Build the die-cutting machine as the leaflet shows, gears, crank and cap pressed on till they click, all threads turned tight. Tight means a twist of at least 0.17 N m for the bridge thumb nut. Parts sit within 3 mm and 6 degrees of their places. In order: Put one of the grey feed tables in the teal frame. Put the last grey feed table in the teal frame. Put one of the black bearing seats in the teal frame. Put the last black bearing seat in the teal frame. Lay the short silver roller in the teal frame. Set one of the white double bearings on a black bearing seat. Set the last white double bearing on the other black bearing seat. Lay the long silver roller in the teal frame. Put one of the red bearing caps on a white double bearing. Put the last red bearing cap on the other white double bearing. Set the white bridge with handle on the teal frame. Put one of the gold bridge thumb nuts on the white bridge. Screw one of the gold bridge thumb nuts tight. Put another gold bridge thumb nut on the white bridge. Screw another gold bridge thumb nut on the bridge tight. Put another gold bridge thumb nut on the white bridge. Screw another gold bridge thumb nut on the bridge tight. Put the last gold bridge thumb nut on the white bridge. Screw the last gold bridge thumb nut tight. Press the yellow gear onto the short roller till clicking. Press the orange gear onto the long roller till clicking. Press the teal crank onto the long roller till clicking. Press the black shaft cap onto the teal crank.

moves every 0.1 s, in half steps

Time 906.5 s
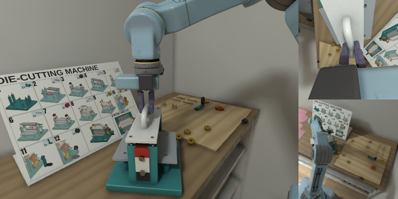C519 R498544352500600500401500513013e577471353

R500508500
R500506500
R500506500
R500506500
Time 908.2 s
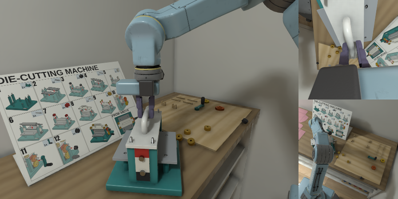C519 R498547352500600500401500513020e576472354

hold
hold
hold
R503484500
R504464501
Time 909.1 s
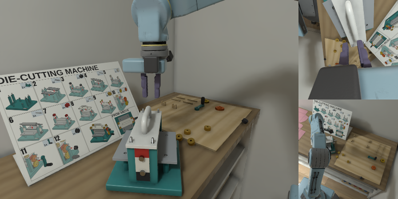C519 R503534357499600500404499528020e582468348

R556528558499552499500
R564552566500560500500
R568566567500562500500
R570570569500564500500
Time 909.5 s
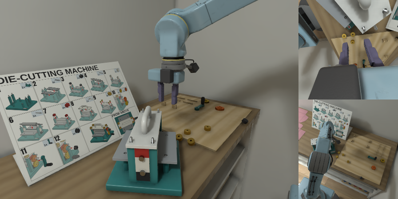C519 R517546371500600500427500568035e589466348

R567572569500562500500e520506522
R563570565500558500500e516510530
R557572556500552500500e509512531
R547570546501544499500e503516531
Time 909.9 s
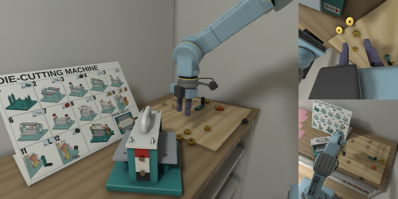C519 R530562385500600499462500592035e593468354

R531564531501528499500
R514552514500514500500
R504530504
hold
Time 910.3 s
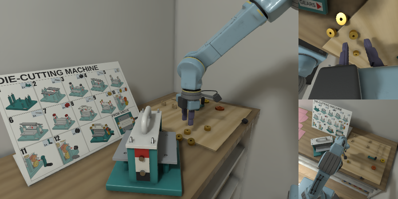C519 R533572388500600499472501596035e592471359

hold
hold
R500500500
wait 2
R500518500
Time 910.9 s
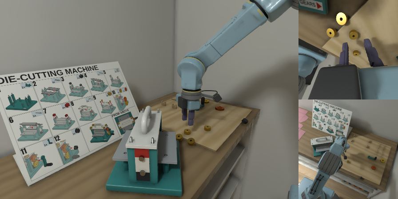C519 R533572388500600500471500596035e592471359

R500536500501500501500
R500540500
R503534500
R500526503
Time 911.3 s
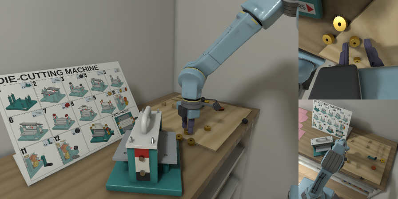C519 R534580388499600500471500596035e589474363

R499518504
R500510503
hold
R500500500
R500500500500500500484
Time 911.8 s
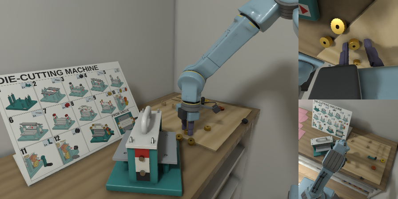C519 R534582389499600500471499596035e588475365

hold
hold
hold
hold
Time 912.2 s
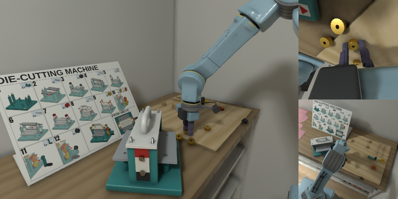C519 R534582389499600500471499596023e588475365

R500500500500500500495
hold
hold
R496474499500498500500
